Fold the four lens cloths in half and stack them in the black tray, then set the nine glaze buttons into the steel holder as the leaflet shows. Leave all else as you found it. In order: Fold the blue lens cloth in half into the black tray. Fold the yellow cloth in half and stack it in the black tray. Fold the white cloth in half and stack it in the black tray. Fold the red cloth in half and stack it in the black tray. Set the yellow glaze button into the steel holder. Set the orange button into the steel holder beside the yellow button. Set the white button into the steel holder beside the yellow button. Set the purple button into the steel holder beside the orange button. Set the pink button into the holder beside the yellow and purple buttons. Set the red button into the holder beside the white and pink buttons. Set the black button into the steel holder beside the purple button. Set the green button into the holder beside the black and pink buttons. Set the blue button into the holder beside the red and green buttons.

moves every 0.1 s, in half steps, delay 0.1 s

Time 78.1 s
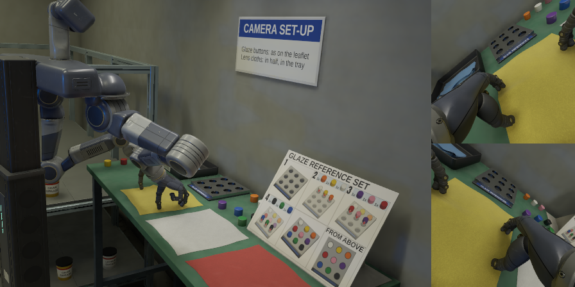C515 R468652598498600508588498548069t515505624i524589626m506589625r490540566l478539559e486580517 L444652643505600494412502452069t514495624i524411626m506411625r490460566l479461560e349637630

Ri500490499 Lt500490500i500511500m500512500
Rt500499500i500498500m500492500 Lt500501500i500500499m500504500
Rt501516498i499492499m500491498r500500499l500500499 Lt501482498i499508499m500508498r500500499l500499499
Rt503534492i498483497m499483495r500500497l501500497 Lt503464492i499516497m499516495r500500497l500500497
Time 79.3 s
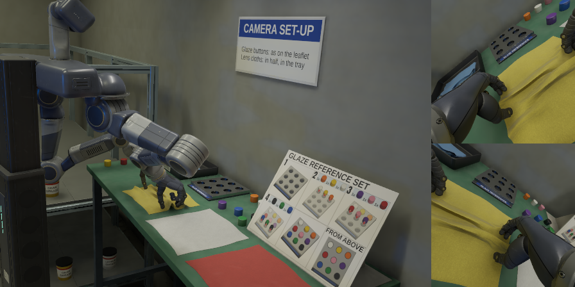C515 R468652598498600508588498547043t515517624i524577626m506573625r490540566l479539559e486580517 L445652643505600494412502452043t515481625i524422626m506425626r491460566l479461559e349637630

Li500503500
Rt499498500 Lm500499500
Rt499500500 Lt500501500
Rt500501500m501504501 Lt500498500
Lt500497500
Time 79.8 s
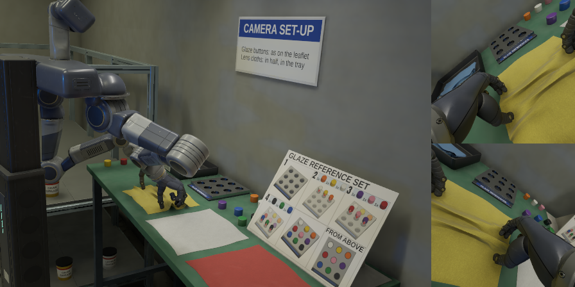C515 R468652598498600508588498547044t515516625i524574625m506575626r490540566l479539559e486580517 L445652643505600494412502452049t515489624i524426626m506424626r491460566l479461559e349637630

Rt500502500 L498500500502500498500t500495501m500501500
R500504500t500502500m500503501 L496502499503500495500t500494500
Rt500503500 L496502499503500495500t500493500
Rm500502501 Lt501492500
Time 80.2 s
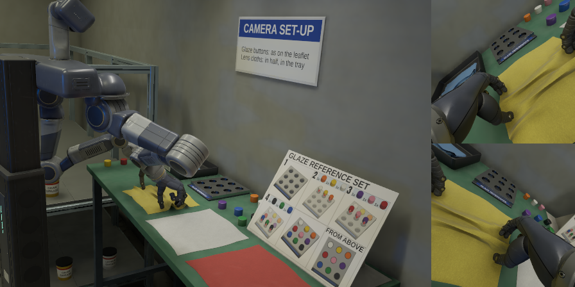C515 R468652598498600508588498547043t515516625i524574625m506576626r490540566l479539559e486580517 L444652642507600495412504452046t514486625i524426626m506425626r491460566l479461559e347637629

Rt500504499 L500504502500500498500t501492500
Rt500504499m500501500 Lt501491499
Rt500505499 Lt501490499
Lt501489499
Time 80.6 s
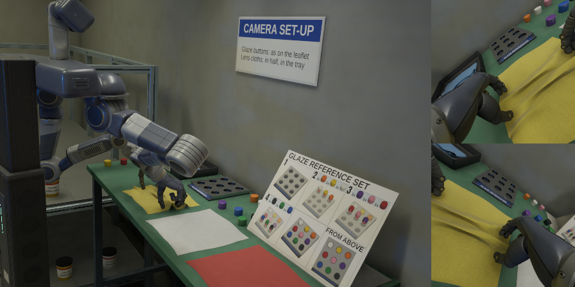C515 R468652598498600508588498547040t515519624i524574625m506575625r490540566l479539559e486580517 L444652642508600495412504452043t515484625i524426626m506425626r491460566l479461559e347637629

R500504500m500501501 L500504502t501491499
Lt501491499
Rm500500501
Lt501493499
hold
Rt500501500
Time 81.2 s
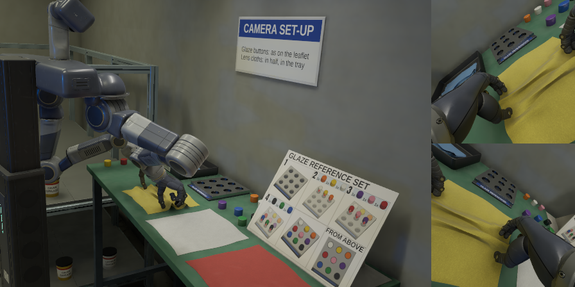C515 R468652598498600508588498547039t515520624i524574625m506575625r490540566l479539559e486580517 L444652642508600495412505452037t515478624i524426626m506425626r491460566l479461559e347637629

Lt500495499
Rm500500501 Lt500496499
Lt500497499
Lt500498500
Lt500499500
Rt500501500
Lt499500500
Lt500501500
hold
Lt500502501
hold
Rt500500501
Rm500501500 Lt499503500
hold
Lt499504500
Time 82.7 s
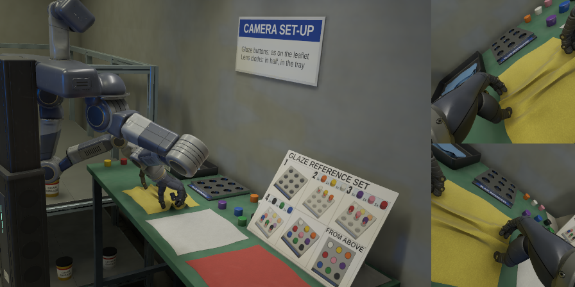C515 R468652598498600508588498547039t515520625i524574625m506574625r490540566l479539559e486580517 L445652642508600495412505452038t515479624i524426626m506425626r491460566l479461559e347637629

hold
Rt500499500
Rm499500500
Rt500499499 Lt499504501
Lt499505501
hold
Rt500499500 Lt499505500
hold
Rm500500501 Lt499506500
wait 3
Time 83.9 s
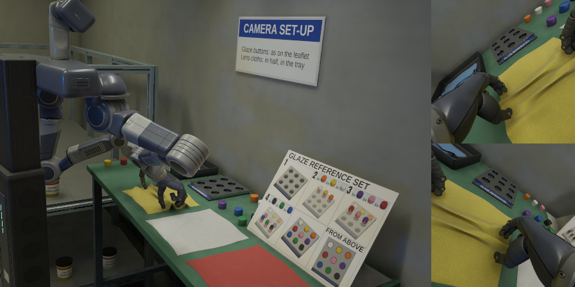C515 R469652598498600508588498548039t515520624i524574625m506574625r490540566l479539559e486580517 L445652642508600495412505452040t515481624i524426626m506425626r491460566l479461559e347637629

hold
Rt500500501
hold
Rm501501501
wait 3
Lt500505501
hold
hold
Rm499500500
hold
Rt499499499
hold
hold
Rt500499500m500501500
hold
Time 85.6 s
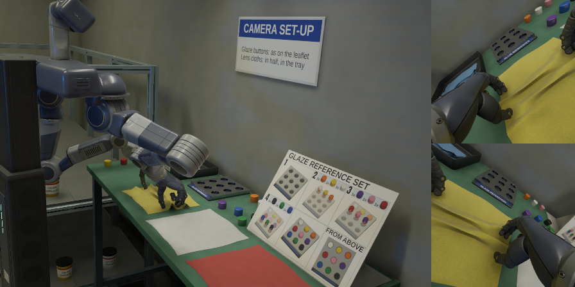C515 R468652598498600508588498547040t515520624i524574625m506574625r490540566l479539559e486580517 L445652643508600495412505452040t515481625i524426626m506425626r491460566l479461559e347637629

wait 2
R498500500 L498502500498500502500
R500498500502500498500 L498498500499500504500
Rt500499501m500500501
R498498498 Lt499501500
Lt500497500
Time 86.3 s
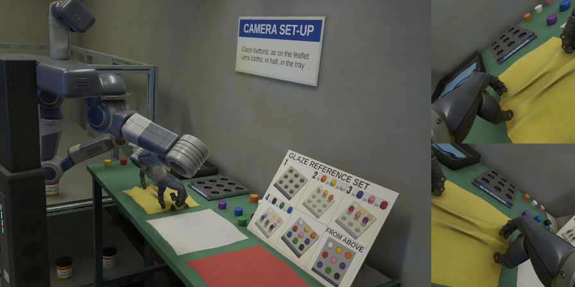C515 R469652598499600509588497548041t515519624i524574625m506575625r490540566l479539559e486580517 L445652643506600495412503452044t515485625i524426626m506425626r491460566l479461559e348637629

Lt500496500
hold
hold
hold
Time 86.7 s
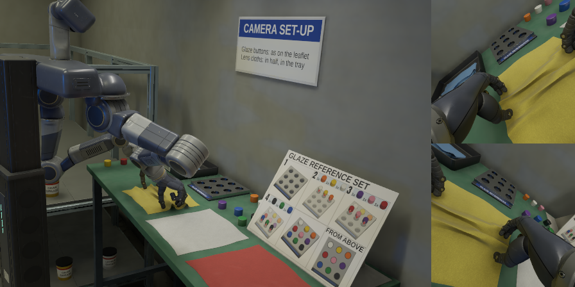C515 R469652598499600509588497547039t515520624i524574625m506574626r490540566l479539559e486580517 L445652643506600495412503452041t515481625i524426626m506425626r491460566l479461559e348637629

Rt500501500
hold
hold
hold
Rt500501499
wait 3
Rt500499500m500500499
hold
R496500503 L496500501
L496500503
hold
Rt500500501 Lt500499499
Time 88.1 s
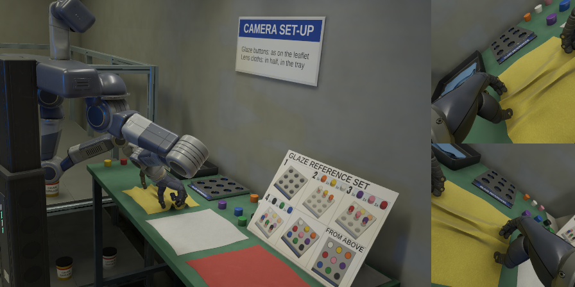C515 R469652598499600509588497547040t515519624i524574625m506574625r490540566l479539559e486581517 L444652643506600495412503452041t515481625i524426626m506425626r491460566l479461559e348637629

hold
Rt500496501i500504500m500504501 Lt500503500i500497500m500497500
R496498499t500495500 L498498498498500500500t500505500i500496500m500496500
R496498499498500500500t500504500i500495500m500496500 Lt500496500i500505500m500505500
Ri500495500 L498500498i500506500m500506500
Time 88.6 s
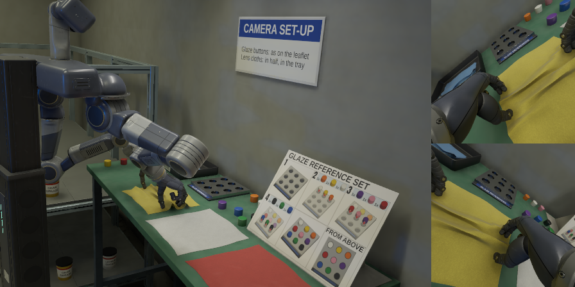C515 R468652598498600508588498548044t515517625i524576626m506576626r490540566l479539559e486581517 L444652643506600494412502452044t515483624i524424626m506424626r491460566l479461559e348637629

Ri500494500 L498500498i500506500
Rt500506500i500494500m500495500 Lt500495500i500506500m500506500
Rt500505500m500495500 Lt500496500i500506500m500506500
Rt500505500i500494500m500495500 Lt500496500i500506500m500506500
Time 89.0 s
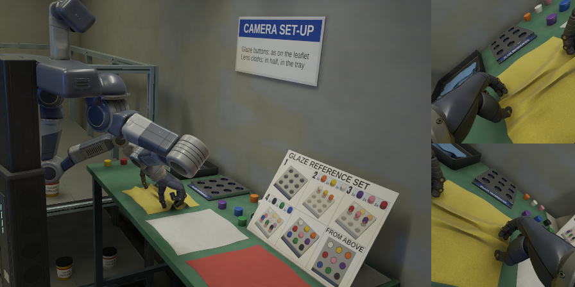C515 R468652598498600508588498548027t515526625i524568626m506569625r490540566l479539559e486581517 L444652643506600494412502452027t515475624i524433626m506433626r491460566l479461559e348637629

Rt500505500i500494500m500495500 Lt500496500i500506500m500506500
Rt500505500i500494500m500495500 Lt500496500i500506500m500506500
Rt500505500i500494500m500495500 Lt500495500i500506500m500506500
Rt500506500i500494500m500495500 Lt500495500i500507500m500506500
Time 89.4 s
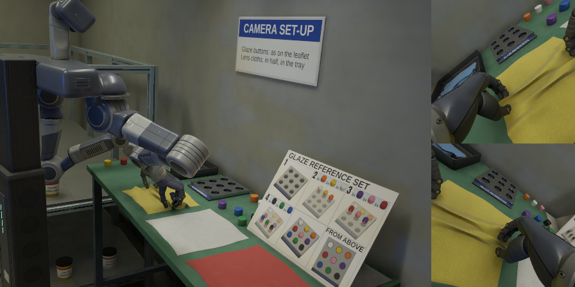C515 R468652598498600508588498548015t515532625i524561626m506562625r490540566l479539559e486581517 L444652643506600494412502452015t515470625i524440626m506440626r491460566l479461559e348637629

Rt500506500i500494500m500495500 Lt500495500i500507500m500506500
Rt500506500i500494500m500495500 Lt500495500i500507500m500506500
Rt500506500i500494500m500495500 Lt500495500i500507499m500506499
Rt500506499i500493499m500495500 Lt500495500i499507498m500506499
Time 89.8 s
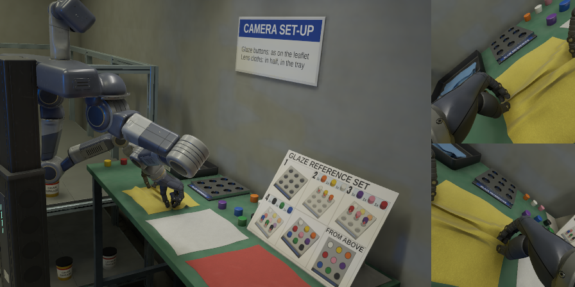C515 R468652598498600508588498548003t515538625i524554626m506557626r490540566l479539559e486581517 L444652643506600494412503452002t515465625i525448626m506447626r491460566l479461559e348637629

Rt500508499i499493498m500494499 Lt500494500m500506500
Rt500507499m500494499 Lt500494500m500505500
Rt500504499m500494500 Lt500495499i499502500m500502499
Ri499498499m500493499 Lt502478492i497510496m498511494r500499498l500500499
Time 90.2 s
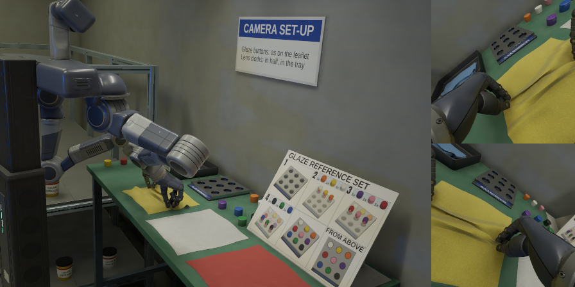C515 R468652598499600508588498547000t515537626i525551626m507554627r490540566l479539559e486581517 L445652643506600494412503452000t515464626i524450626m507450627r491460566l479461559e348637629

Rt501514495i498494498m499494497r500500499 Lt504462481i494518491m497518488r500500497l501500497
Rt503532486i495487494m498487491r500500497l500500498 Lt507452471i492523488m497523484
Rt506546474i493479489m498481486 Lr500500497l501499497
Rt508549470i493476487m499479485r500500497l501500497 Lt506456472r500500497
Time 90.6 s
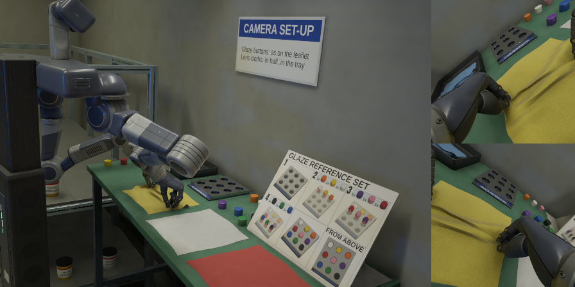C515 R468652598498600508588498548000t513538625i522552626m503552625r490540564l479539558e486581518 L445651643506600494412503452000t515460625i524451625m506454624r491460563l479461556e348637629

Ri494475487m501479486r500500497 Lt507455472i491523487m497520486l500500498
Rr500500497l501501498 L498500500t507456472r499500497l500500498
Ri492476488m498480488r500500497l500500498 Ll500500498
Ri493479489r500500497l500500498 L496500501r500499497l500499498
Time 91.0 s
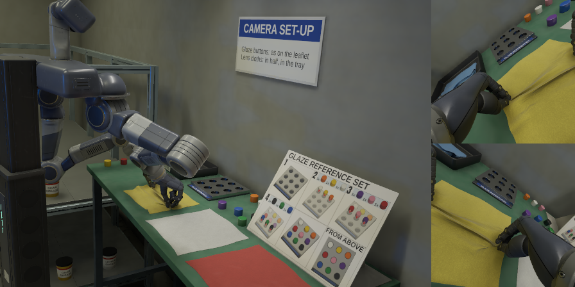C515 R468652598498600508588498548000t513540625i524548625m506551624r491540561l479540555e486581518 L445651643506600494412502452000t516457624i525451625m506454625r490460560l479460554e349637630

Rl500500498 Lt506458473l500499498
Rr500501498l500501498 Li490523487r500499498
Rl500501498 Ll500499499
Ri493479488r499501498 Lm497521485r499499499l500499499
